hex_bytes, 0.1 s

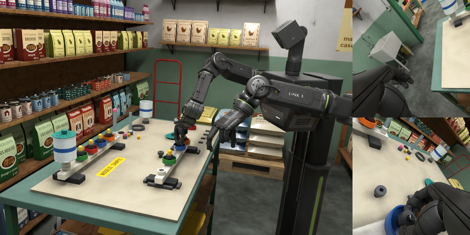R 39 494 1324, -1 100 0, -41 -1 91, 22, tips 11 19 105, 21 52 105, 5 54 105, -8 36 47, -18 35 42. L 156 334 873, 0 100 0, 91 0 42, 69, tips 13 2 105, 20 -80 105, 5 -80 105, -8 -33 55, -18 -33 50. Base. Camera 598, 1 28 96, 100 -5 0

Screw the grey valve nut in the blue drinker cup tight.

8018037FA8048015A1B438097F38038038108017FD80F80280080080080080080080080080080080080024D800800800800800800800800800800800800800800800800800800
